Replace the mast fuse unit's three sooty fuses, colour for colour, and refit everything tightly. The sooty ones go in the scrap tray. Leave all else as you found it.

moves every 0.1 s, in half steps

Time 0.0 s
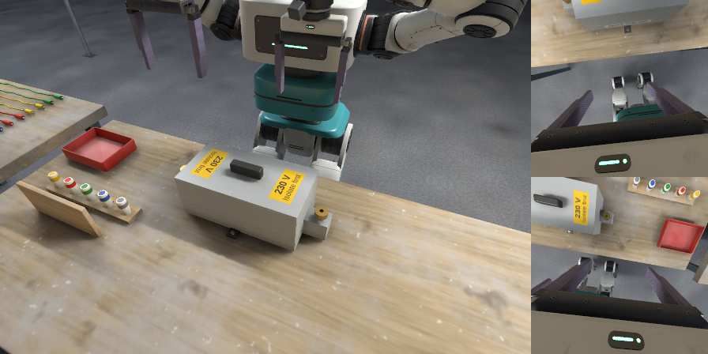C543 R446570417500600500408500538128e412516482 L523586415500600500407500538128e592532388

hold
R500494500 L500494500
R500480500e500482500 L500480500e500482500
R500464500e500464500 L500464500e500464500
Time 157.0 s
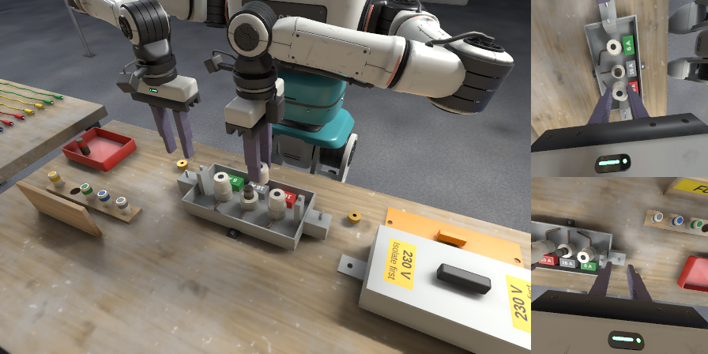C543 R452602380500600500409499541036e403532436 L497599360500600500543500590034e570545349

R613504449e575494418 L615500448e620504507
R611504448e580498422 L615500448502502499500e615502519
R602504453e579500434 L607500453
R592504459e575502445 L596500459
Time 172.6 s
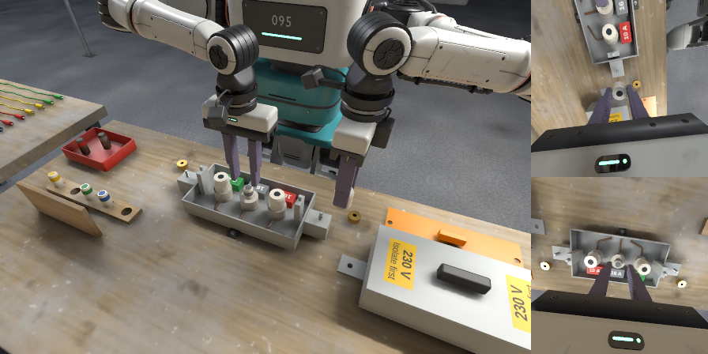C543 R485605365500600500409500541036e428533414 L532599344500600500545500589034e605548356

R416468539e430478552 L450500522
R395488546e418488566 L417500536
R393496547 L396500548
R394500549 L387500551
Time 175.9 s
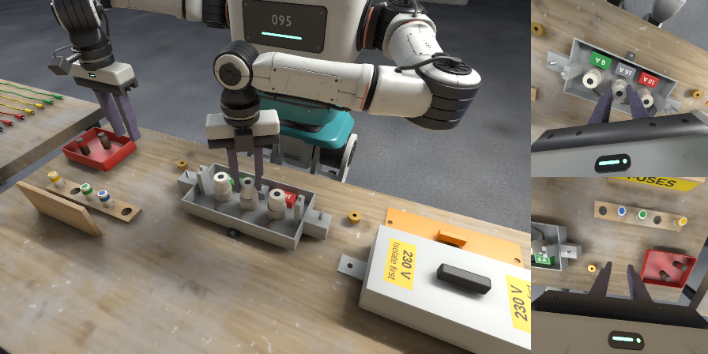C543 R415601397500600500409500541036e389538467 L487613364500600500600500501034e560552349

L500502500500606500500
L500502500502606499500
L500502500502606499500
L500502500500606500500
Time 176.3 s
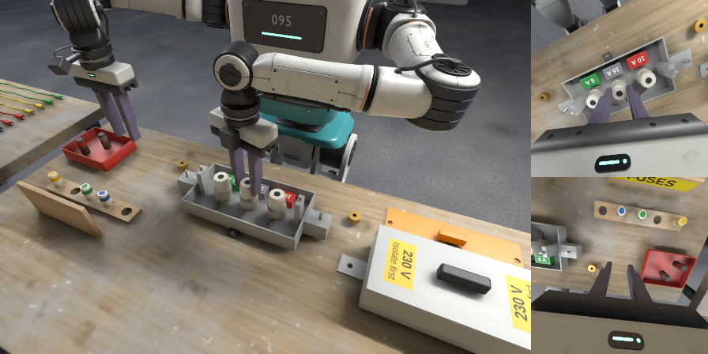C543 R414601397500600500409500541036e389538468 L487613364500600500577500437034e561552349

L500502500500606500500
L500502500500604500500
L500502500500604500500
L500502500500604500500
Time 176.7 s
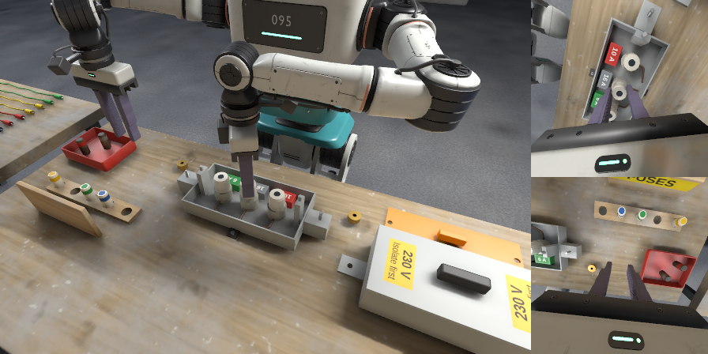C543 R414601397500600500409500541036e389538468 L487613364500600500499500400034e561553349

L500502500500604500500
L500502500500604500500
L500502500500604500500
L500502500500606500500
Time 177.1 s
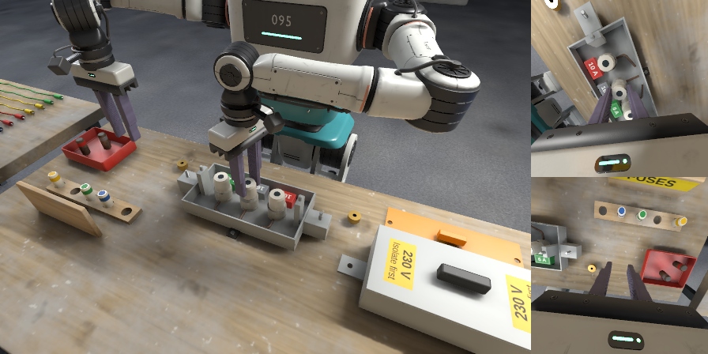C543 R414601397500600500409500541036e389538467 L487614364500600500429500430034e561553349

L500502500500606500500
L500502500500604500500
L499502498500604500500
L499502498500604500500
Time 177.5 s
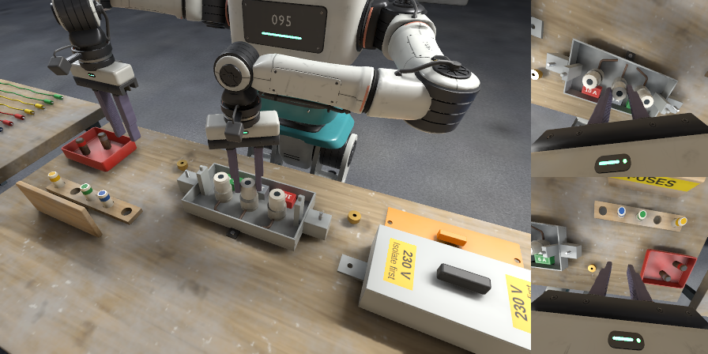C543 R414601397500600500409500541036e389538467 L487614364500600500400500501034e561553349

L499502498500604500500
L499502498500604500500
L499502498500604500500
L499502498500604500500
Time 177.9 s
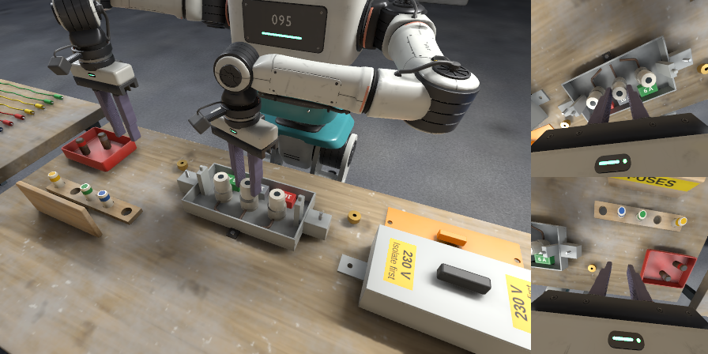C543 R415601397500600500409500541036e389538467 L487614364500600500430500572034e561553349

L499502498500604500500
L497502499500604500500e496492500
L497502499500598500510
L498502501500562500500
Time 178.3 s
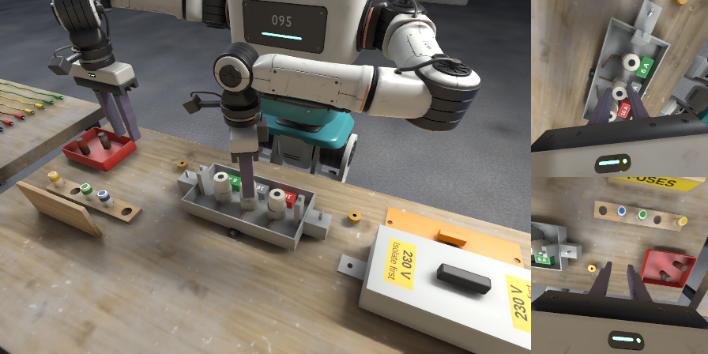C543 R415601397500600500409500541036e389538467 L487614364500600500500500600034e560552349

hold
hold
L500500500
L500500500500500500500
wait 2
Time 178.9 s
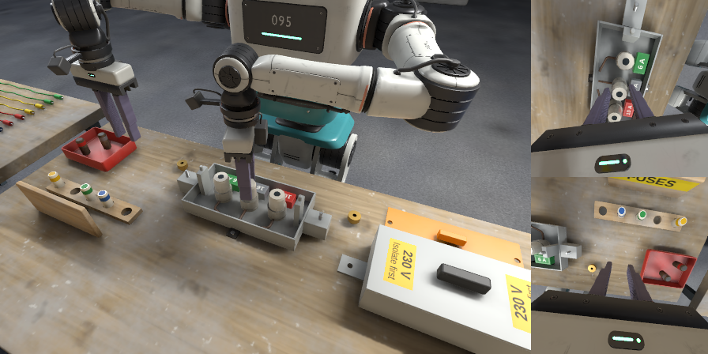C543 R414601397500600500409500541036e389538467 L487614364500600500509500600044e560553349

L500498500500454500500
L500498500500408500500
L500498500500390500500
L500500500500388500500
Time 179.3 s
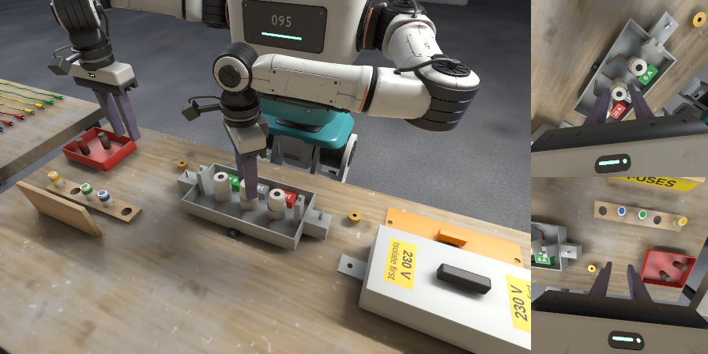C543 R414601397500600500409500541036e389538467 L487614364500600500456500590044e560553350

L500500500500390500500
L500500500500390500500
L500500500500390500500
L500500500500390500500
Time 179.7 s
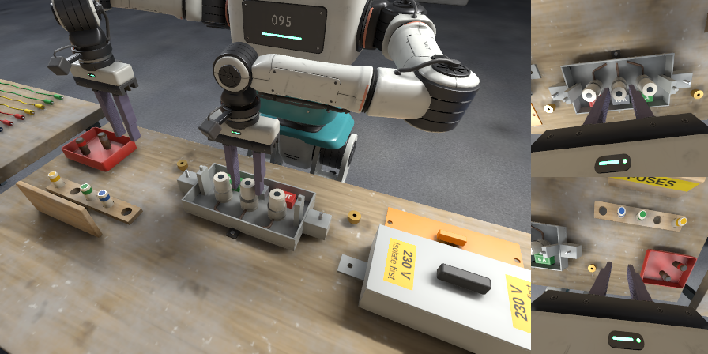C543 R414601397500600500409500541036e389538467 L487614364500600500404500528044e560553349

L500500500500388500500
L500500500500388500500
L500500500500390500500
L500500500500390500500
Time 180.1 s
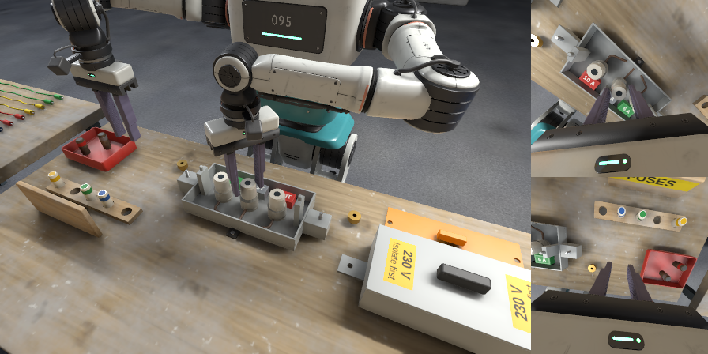C543 R414601397500600500409500541036e389538467 L487614364500600500415500447044e560553350

L500500500500390500500
L500500500500390500500e502494499
L500500500500390500500
L500500500500390500500
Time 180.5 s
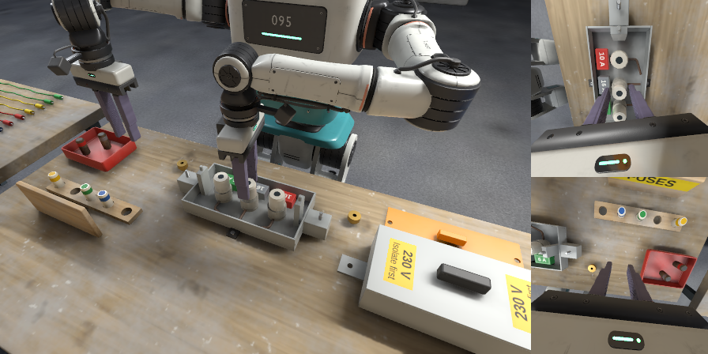C543 R414601397500600500409500541036e389538467 L487614364500600500482500402044e560552349

L500500500500388500500
L500500500498388501500
L500500500498390501500
L500500500500390500500
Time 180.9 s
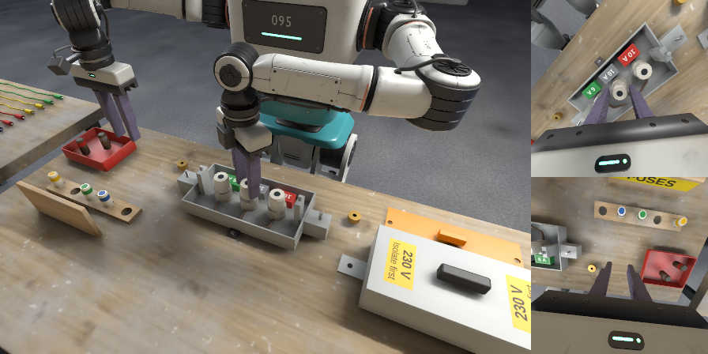C543 R414601397500600500409500541036e389538467 L487614364500600500561500421044e561552349

L500500500500390500500
L500500500500398500460
L500500500500436500460
L500500500500476500460
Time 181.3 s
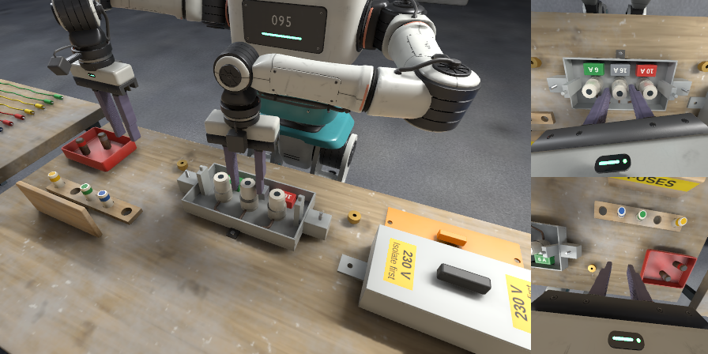C543 R414601397500600500409500541036e389538467 L487614364500600500598500478044e561553349

hold
hold
hold
L500500500500502500461
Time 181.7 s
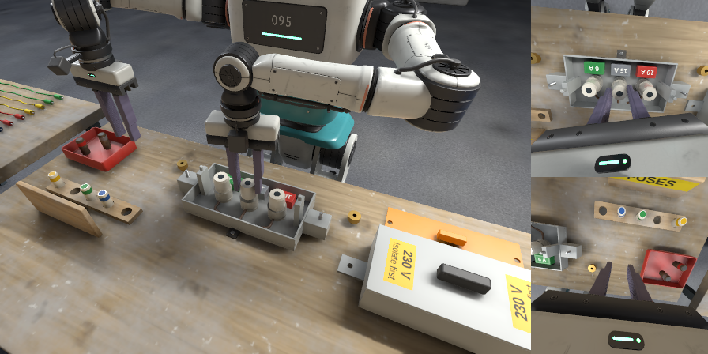C543 R415601397500600500409500541036e389538467 L487614364500600500598500480035e561553349

hold
L500500500500508500500
L500500500500546500500
L500500500500588500500
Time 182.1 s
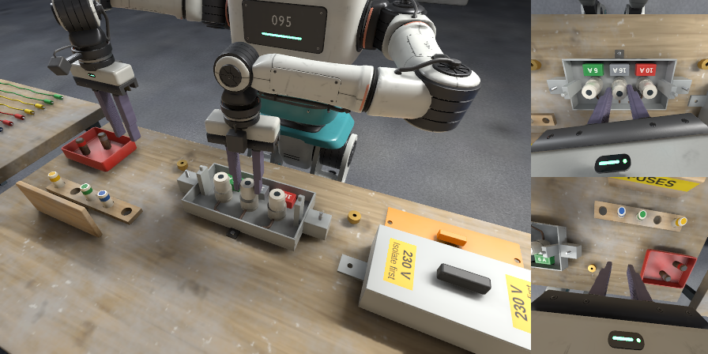C543 R414601397500600500409500541036e389538467 L487614364500600500594500465035e561553349

L500500500500606500500
L500500500500610500500
L500500500500610500500
L500500500500610500500
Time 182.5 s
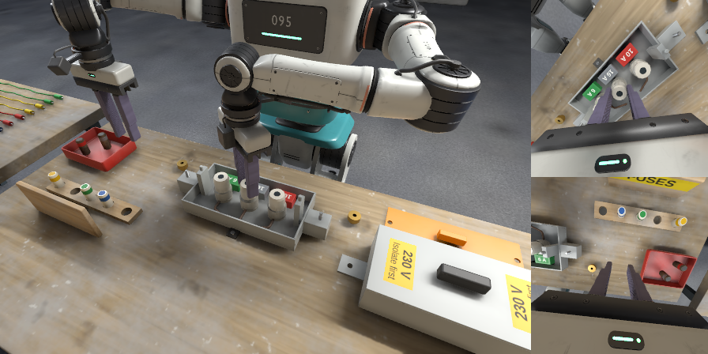C543 R414601397500600500409500541036e389538467 L487614364500600500539500408035e561553349

L500500500500612500500
L500500500500612500500
L500500500499610498500
L500500500499610498500
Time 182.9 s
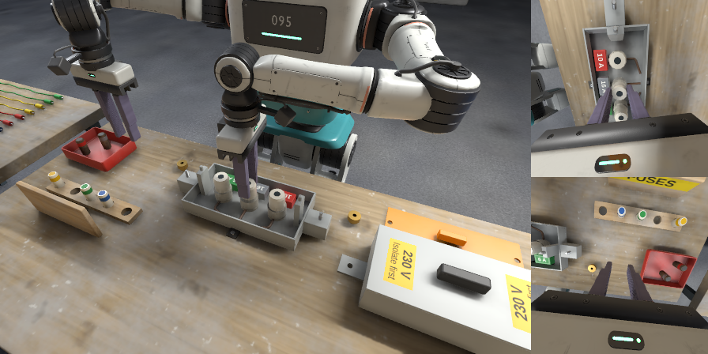C543 R414601397500600500409500541036e389538467 L487614364500600500458500409035e561553349

L500500500500610500500e496492500
L500500500500610500500
L500500500500612500500
L500500500500612500500
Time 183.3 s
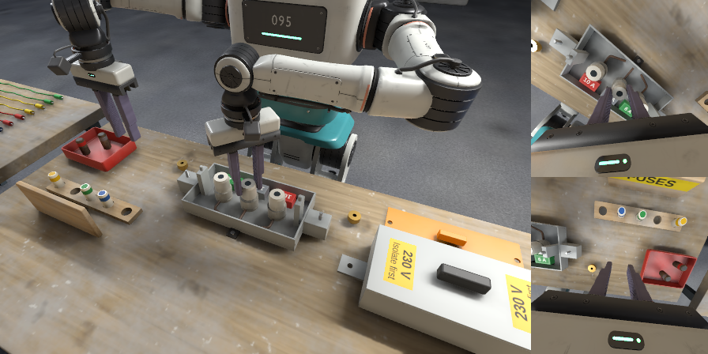C543 R414601397500600500409500541036e389538467 L487614364500600500404500471035e561552349

L500500500500610500500
L500500500500610500500
L500500500499612498500
L500500500499612498500
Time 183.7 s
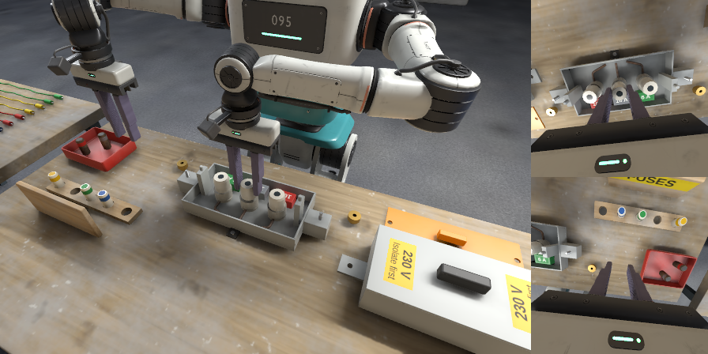C543 R414601397500600500409500541036e389538467 L487614364500600500414500551035e561553349

L500500500500610500500
L500500500500610500500
L500500500500610500500
L500500500500604500510
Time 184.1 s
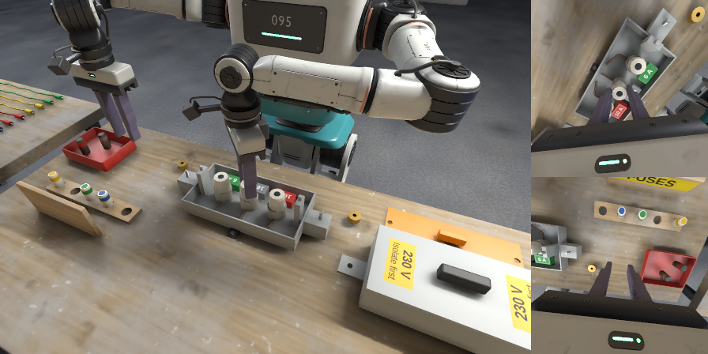C543 R414601397500600500409500541036e389538467 L487614364500600500480500598035e561553349

L500500500500566500509
hold
hold
hold
hold
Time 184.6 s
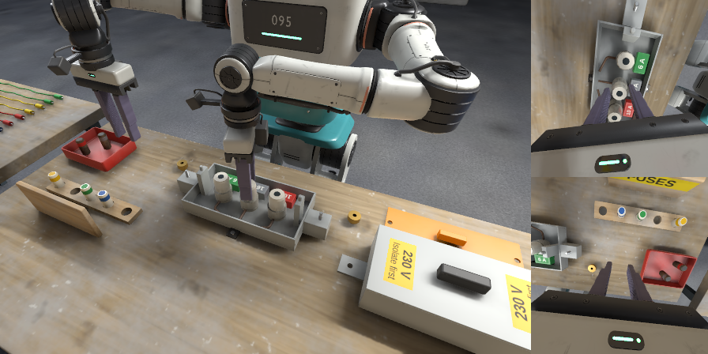C543 R414601397500600500409500541036e389538467 L487614364500600500509500600044e561553349

L500500500500454500500
L500500500500408500500
L500500500500390500500
L500500500500390500500
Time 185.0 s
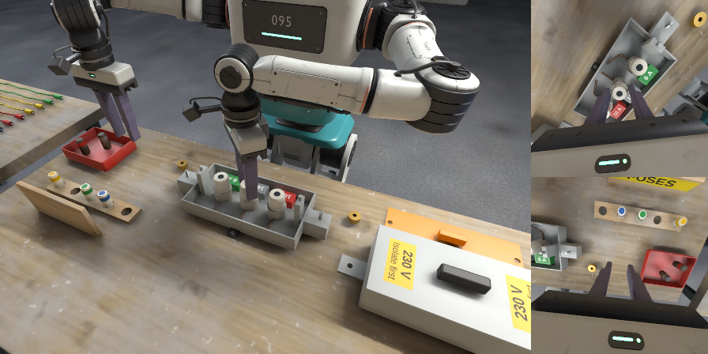C543 R414601397500600500409500541036e389538467 L487614364500600500456500590044e561553349

L500500500500390500500
L500500500500390500500e497490499
L500500500500388500500
L500500500500388500500
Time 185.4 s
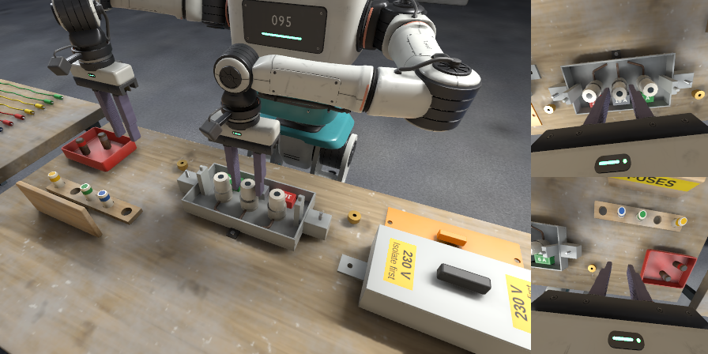C543 R414601397500600500409500541036e389538467 L487614364500600500404500527044e561552349

L500500500500390500500
L498500501500390500500
L498500501500390500500
L500500500500390500500
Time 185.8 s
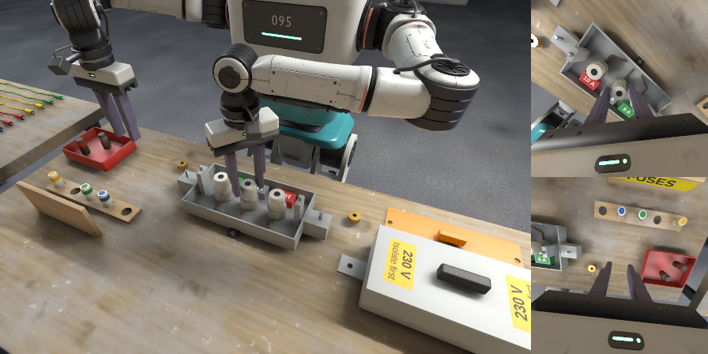C543 R414601397500600500409500541036e389538467 L487614364500600500415500447044e560552350

L500500500500390500500
L500500500500388500500
L500500500498388501500
L500500500498390501500
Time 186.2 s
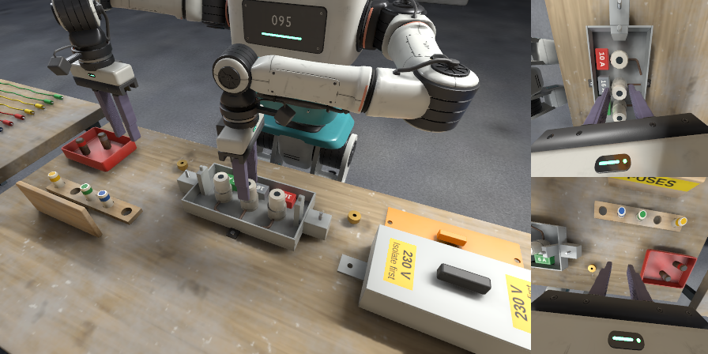C543 R414601397500600500409500541036e389538467 L487614364500600500483500401044e560553350

L500500500500390500500
L500500500500390500500
L500500500500390500500
L500500500500390500500
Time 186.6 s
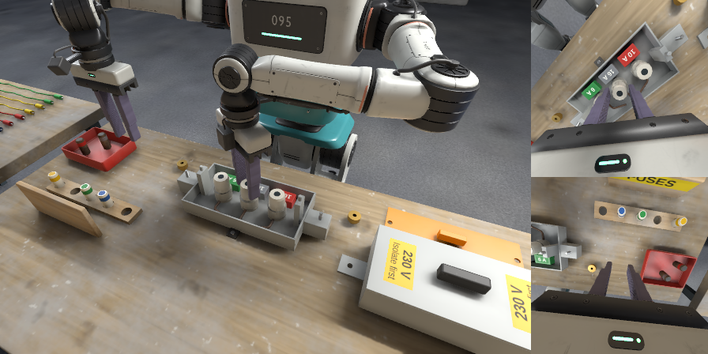C543 R414601397500600500409500541036e389538467 L487614364500600500561500421044e560553350

L500500500500390500500
L500500500498396501500
L500500500498436501500
L500500500500478500500
